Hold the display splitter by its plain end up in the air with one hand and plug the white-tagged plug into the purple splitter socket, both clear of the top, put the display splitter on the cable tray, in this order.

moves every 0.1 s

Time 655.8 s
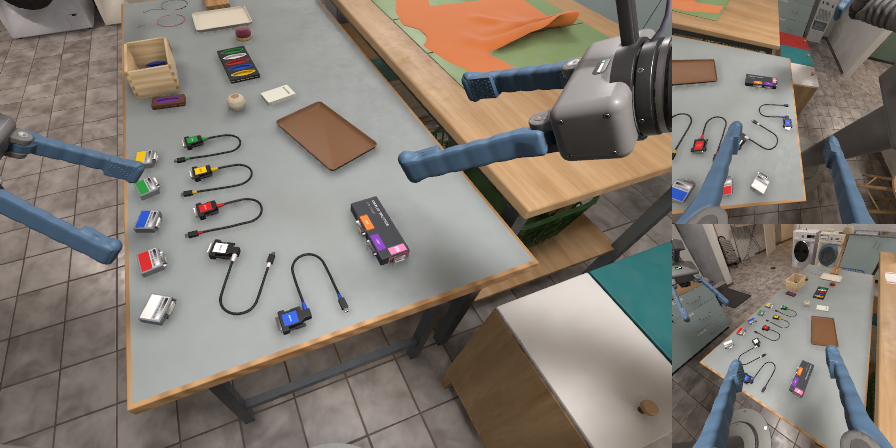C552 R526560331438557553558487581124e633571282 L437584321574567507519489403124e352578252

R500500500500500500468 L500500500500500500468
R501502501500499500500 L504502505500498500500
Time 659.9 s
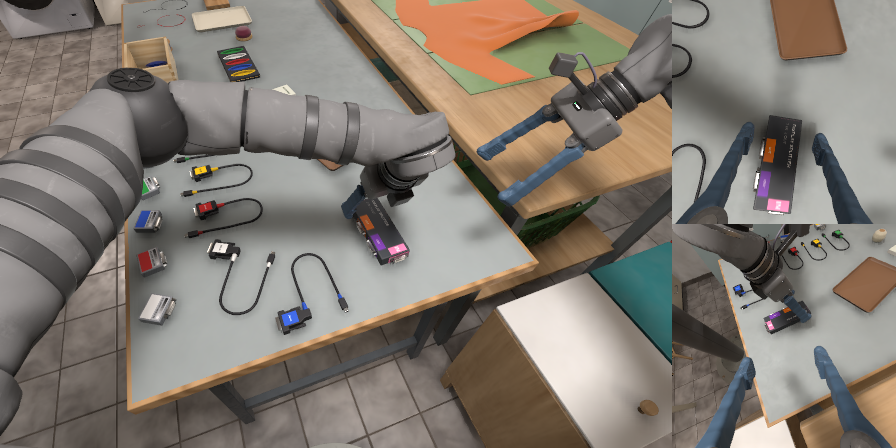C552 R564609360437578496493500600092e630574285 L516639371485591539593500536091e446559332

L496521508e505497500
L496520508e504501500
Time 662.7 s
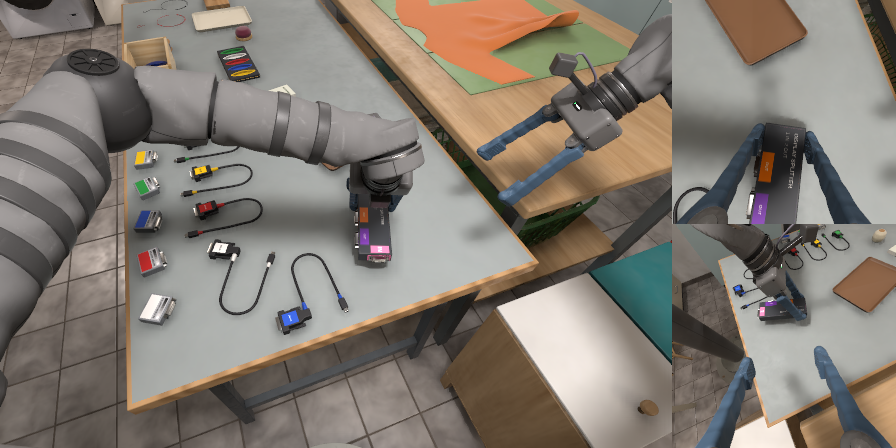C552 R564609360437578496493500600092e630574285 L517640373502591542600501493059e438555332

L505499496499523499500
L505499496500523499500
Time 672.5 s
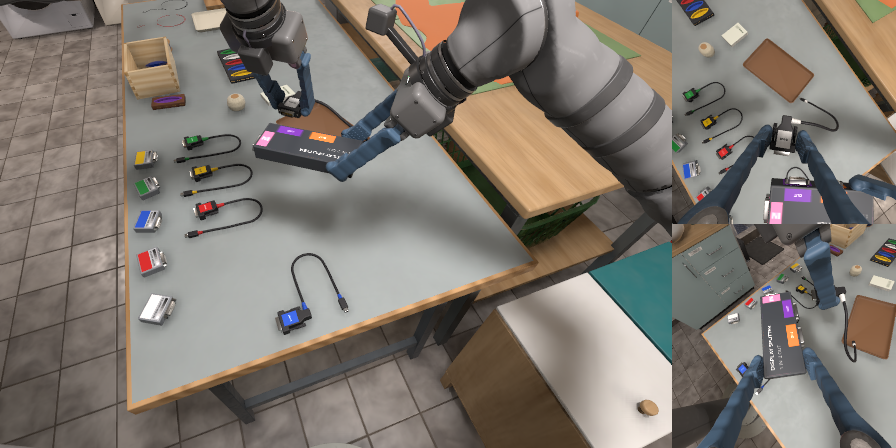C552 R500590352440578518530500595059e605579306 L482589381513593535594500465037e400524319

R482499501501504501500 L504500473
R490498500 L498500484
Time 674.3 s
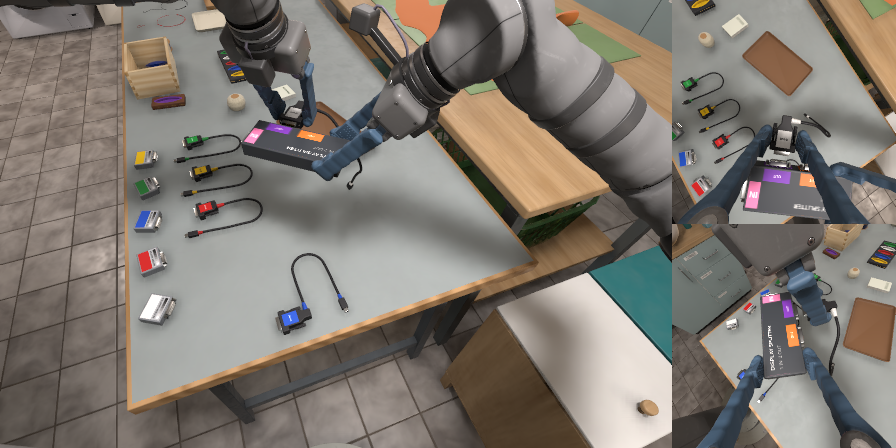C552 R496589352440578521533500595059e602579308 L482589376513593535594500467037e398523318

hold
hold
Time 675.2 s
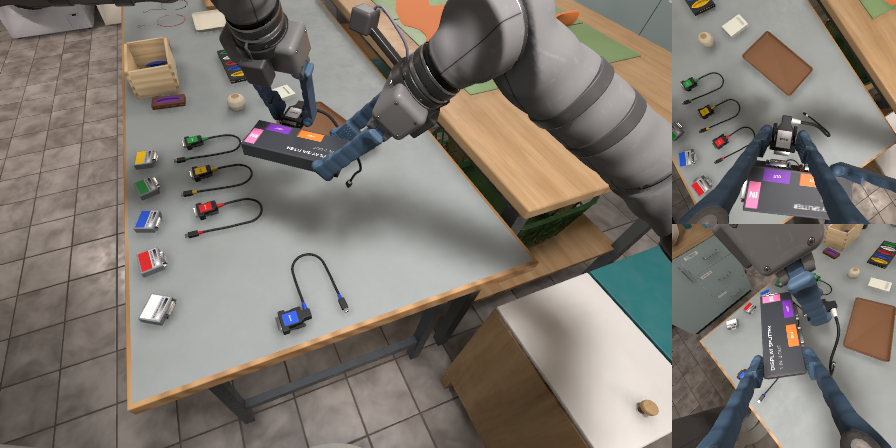C552 R496589352440578521533500595059e602579308 L482589376513593535594500467037e398523318

L497500497
L496499496500499500500
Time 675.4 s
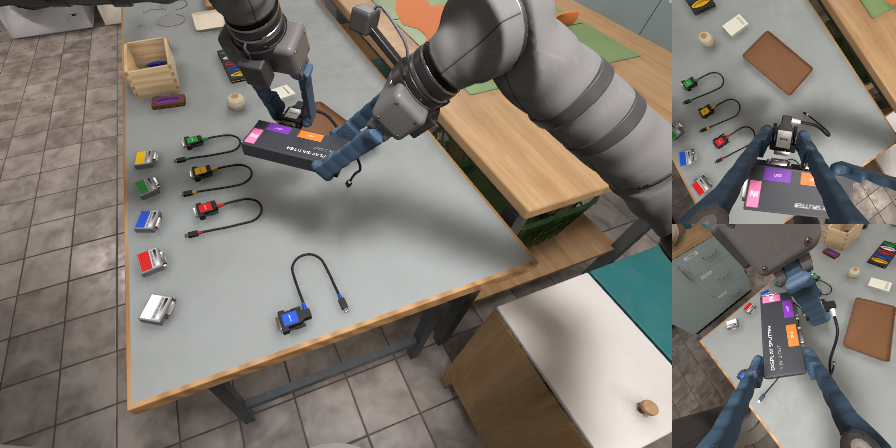C552 R496589352440578521533500595059e602579308 L481589376513593535594500467037e397523318

L497499496
hold
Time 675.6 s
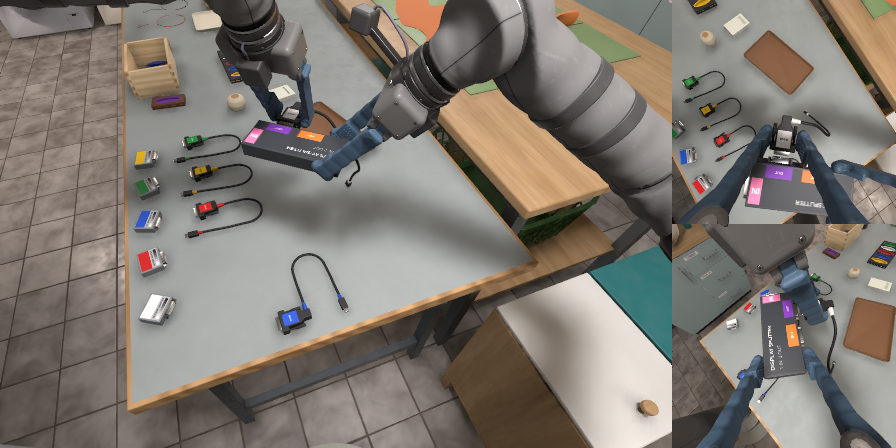C552 R496589352440578521533500595059e602579308 L481589375513593535595500467037e397523317

L499500499500500501500
hold
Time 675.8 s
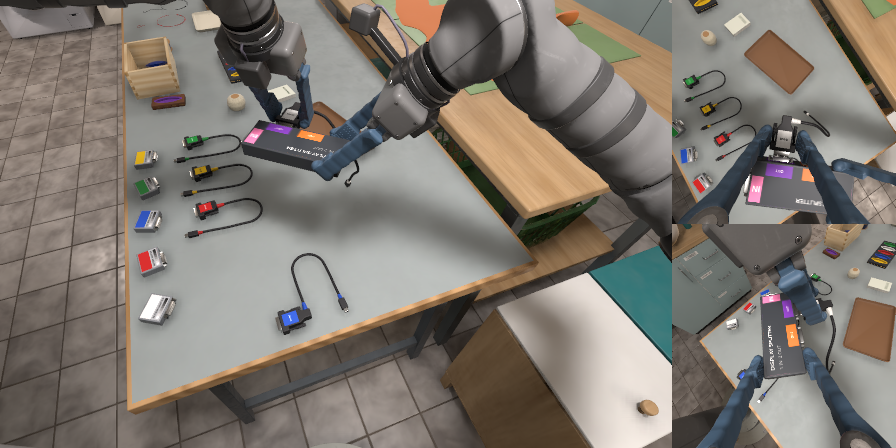C552 R496589352440578521533500595059e602579308 L481589375512593535595500468037e397523317

hold
hold
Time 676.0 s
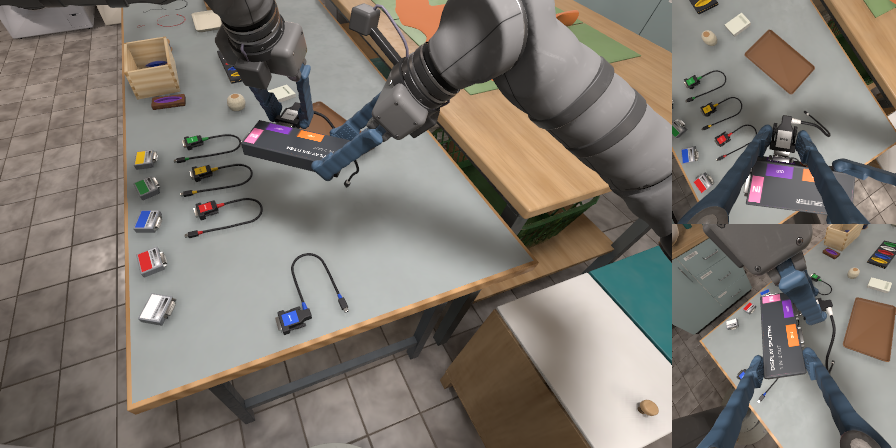C552 R496589352440578521533500595059e602579308 L481589375512593535595500467037e397522317

L500499499
L500499497
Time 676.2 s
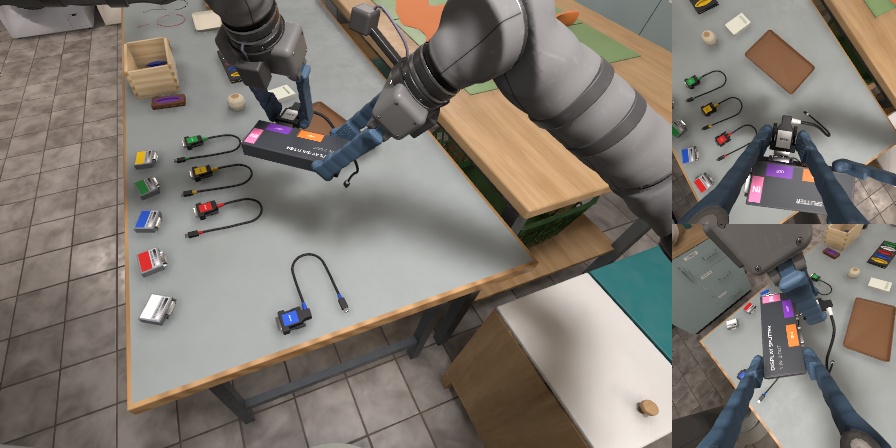C552 R496589352440578521533500595059e602579308 L481589375512593535595500467037e397522317

L499500497
R500500500500501500500 L499500497
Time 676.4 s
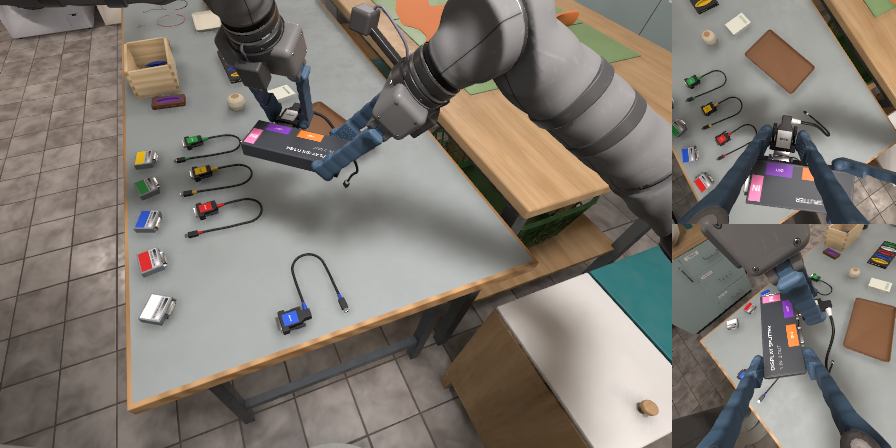C552 R496589352440577520532500595059e602579308 L480589374512593535595500467037e397522317

R500500501 L500500498
R501500502500503500500 L501500498499500500500
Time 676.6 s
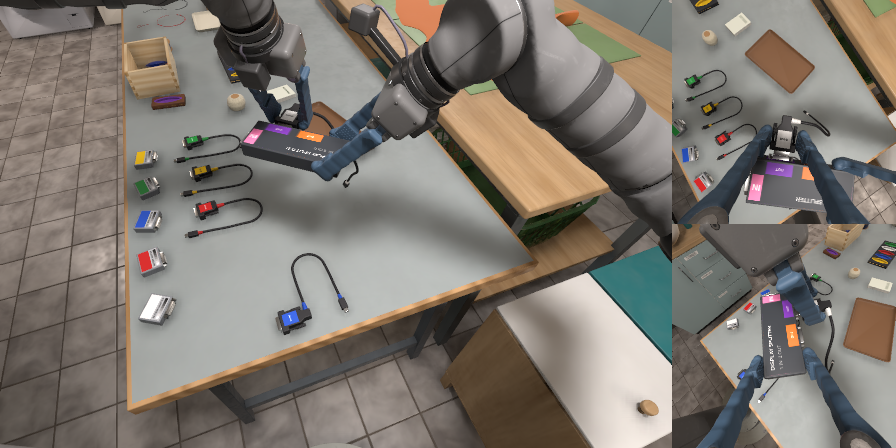C552 R496589352440578521532500595059e602579308 L480589374512593535595500468037e397522317

R501500502501504500500 L501500498498500500500
R501500503501505500500 L500500497
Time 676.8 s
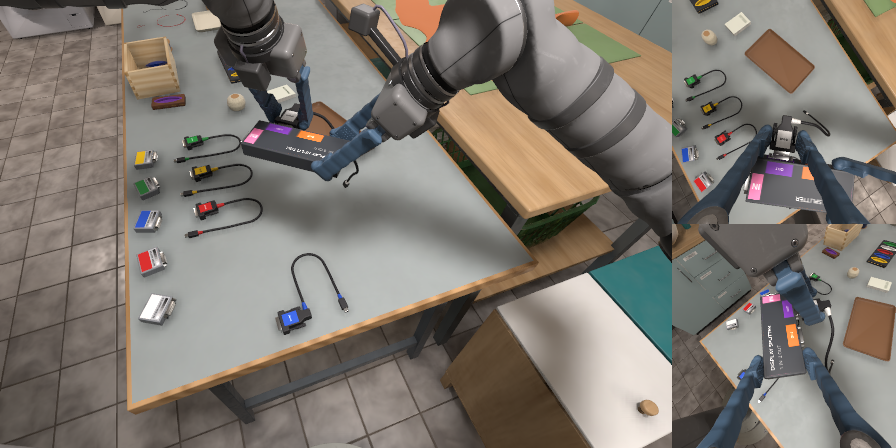C552 R496589352441578521533500594059e602579308 L480589374512593535595500467037e397522317

L499499497498500500500
hold
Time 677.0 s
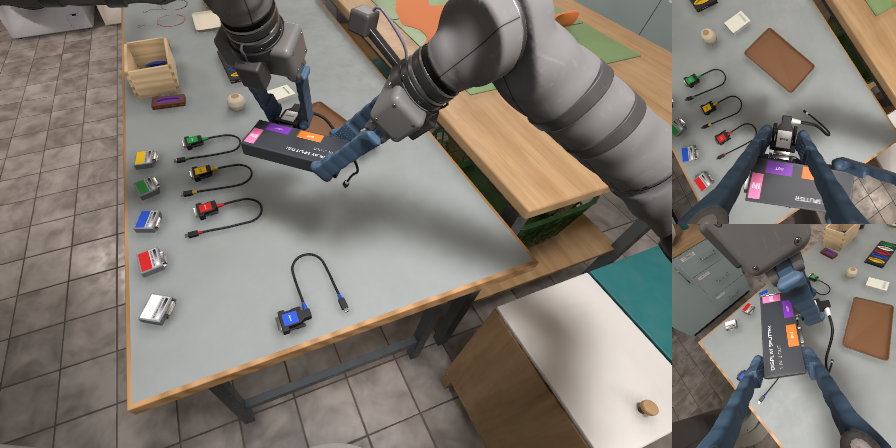C552 R496589352441577522534499594059e602579308 L480589374512593534595500467037e397522317

R502500504
hold
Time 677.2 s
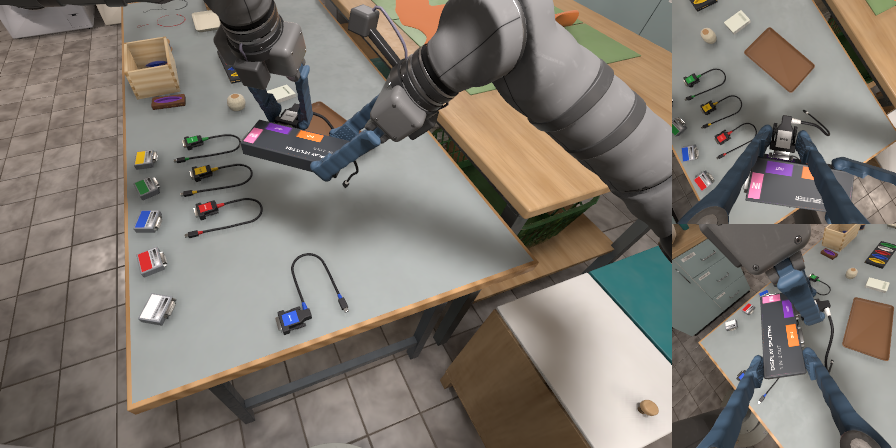C552 R496589352441577522534499594059e602579308 L480589374512593534595500467037e397522317

hold
R502500504501505500500 L499500496498500501500
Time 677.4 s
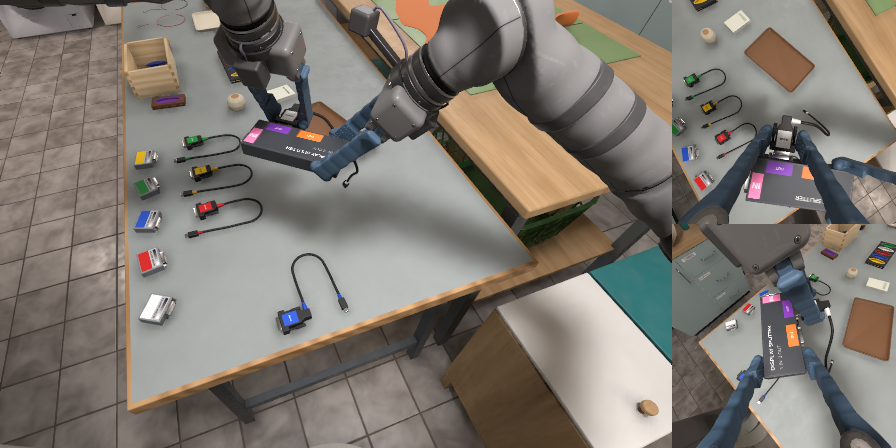C552 R496589352441577522534499594059e602579308 L480589374512593534595500467037e397522317

R503500505501507500500 L499500495
R503500506501508499500 L499500494497500501500
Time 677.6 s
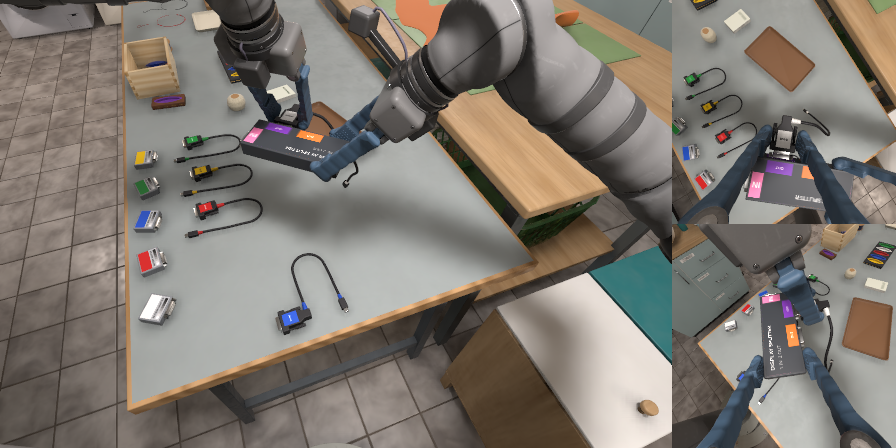C552 R496589352441577523535499594059e602579307 L480589374511594533595500467037e397522317

R503500507501508499500 L498500493497500501500
R503500508501508499500 L498500492497501501500
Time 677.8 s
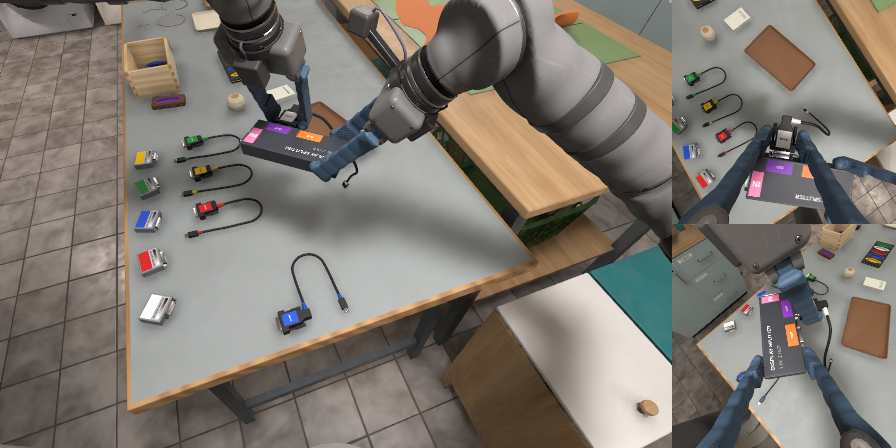C552 R496589352441577524536499593059e602579308 L480589373511594533594500467037e397522317

R504500508501508499500 L498499491497500501500
R504500508 L498499491497498501500
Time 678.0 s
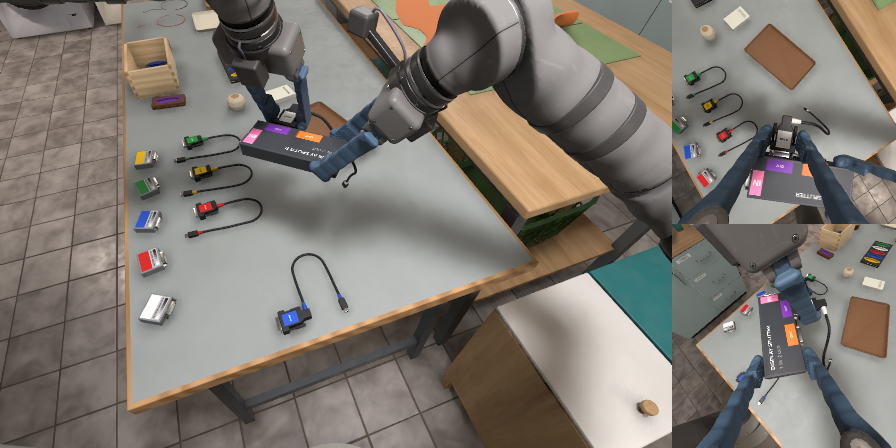C552 R496589352442577525537499593059e602579308 L480589373511594532594500467037e397522317

L498500492497495501500
L498500494498494501500
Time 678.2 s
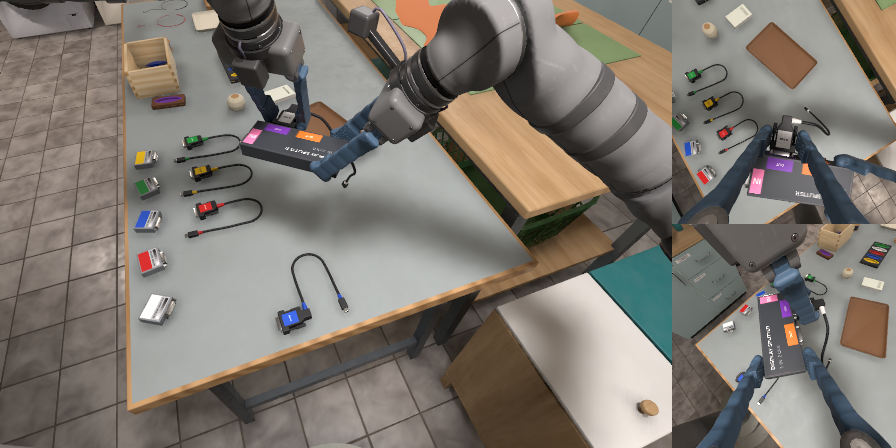C552 R496589352442577525537498593059e602579308 L479589372510594532595500468037e397522317

L498500494498493501500
L499499494499498500500
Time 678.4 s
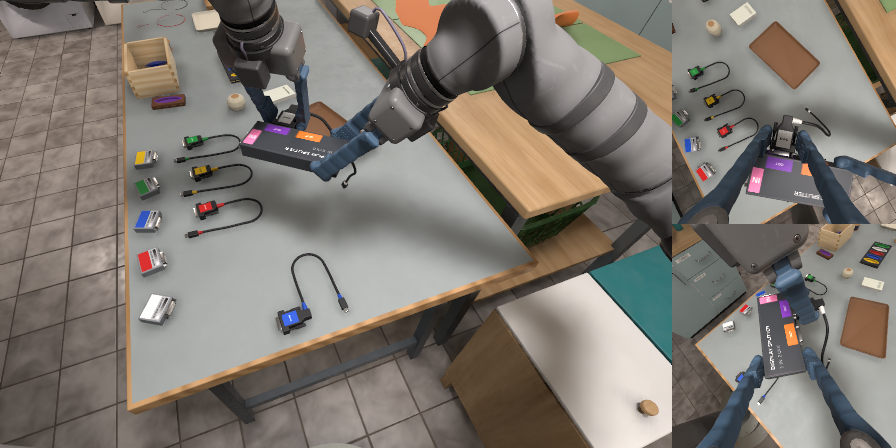C552 R496589352442577525537498593059e602579308 L479589372509594532596500472037e398522317

L501499494499503500500
L501499495499505500500
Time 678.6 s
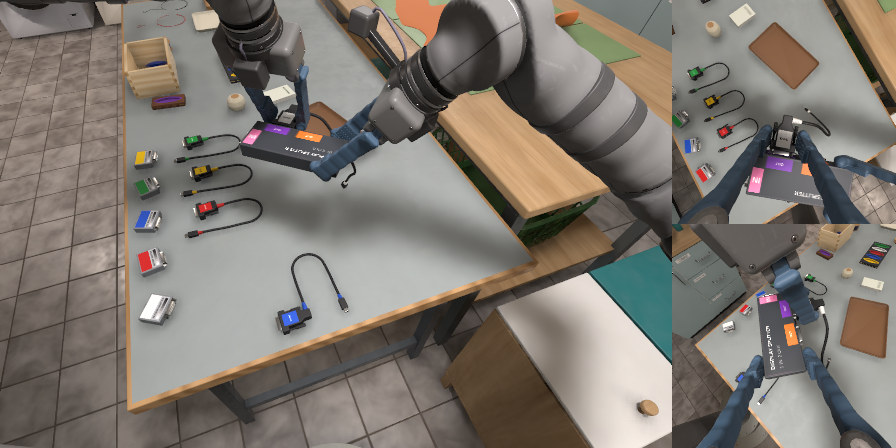C552 R496589352442577525537498593059e602579308 L479589372510594532596500470037e397522317

hold
hold
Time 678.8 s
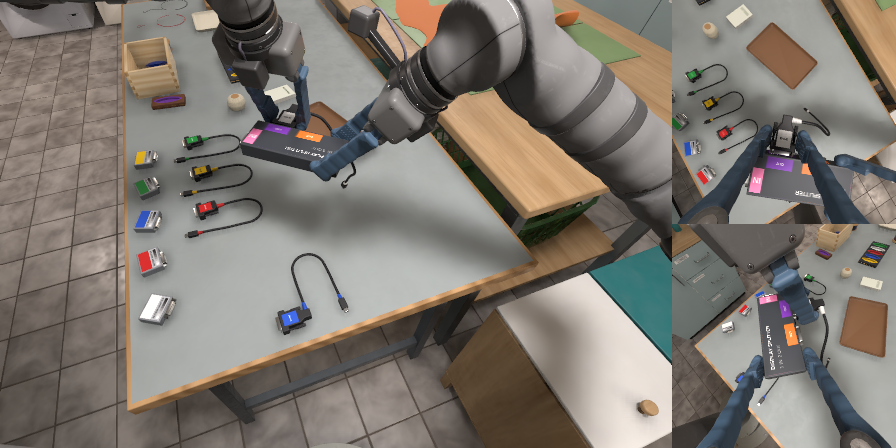C552 R496589352442577525538498593059e602579307 L479589372510594532595500469037e397522317

hold
R502500506500504500500 L501500496499501500500
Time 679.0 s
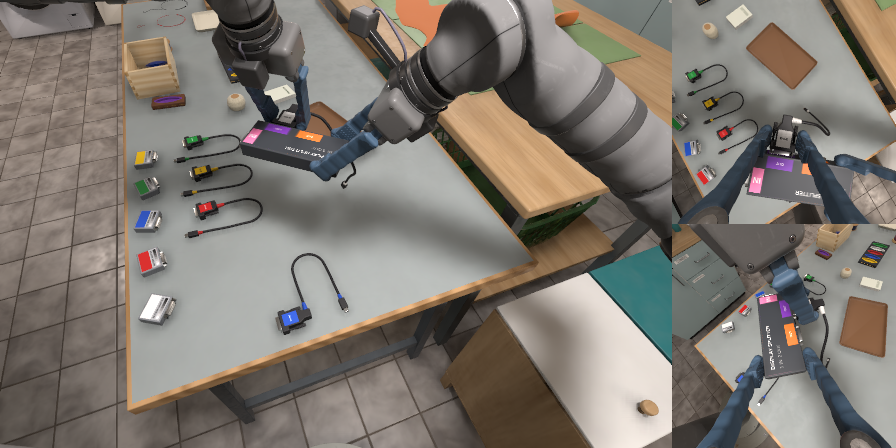C552 R496589352442577525538498593059e602579308 L479589372510594532595500469037e397522317

R502500504499501500500 L501500498501501500500
R501500503499498500500 L502499499502501499500
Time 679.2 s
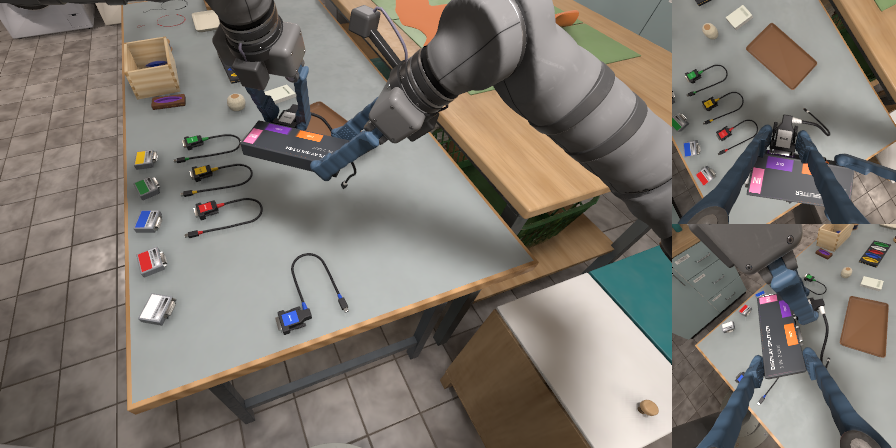C552 R497589352442577524537499593059e602579307 L480589373510594533595500469037e397522317

R500499500499496501500 L502499500503502499500
R499499498499495500500 L502499501
